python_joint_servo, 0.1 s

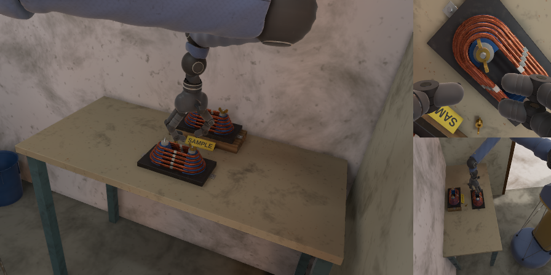R joints 70 83 -90 109 -71 -9 0, 546 -627 116, 1 0 -100, -41 91 -1, 37, tips 0 -31 159, 15 29 160, -15 29 161. Torso joints 847. Base. Camera -436 -689 702, 86 0 -51, 5 -99 9
arm.servo_j([1.218, 1.442, -1.570, 1.897, -1.241, -0.165, 0.003])
arm.gripper.move(0.037)
arm.move_thumb(0.000, -0.031, 0.159)
arm.move_index(0.015, 0.029, 0.160)
arm.move_middle(-0.015, 0.029, 0.161)
torso.move(0.847)
base.move(0.000, 0.000, 0.000)

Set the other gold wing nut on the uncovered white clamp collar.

arm.servo_j([1.254, 1.326, -1.591, 1.804, -1.264, -0.156, 0.345])
arm.gripper.move(0.036)
arm.move_thumb(0.000, -0.030, 0.159)
arm.move_middle(-0.015, 0.029, 0.160)
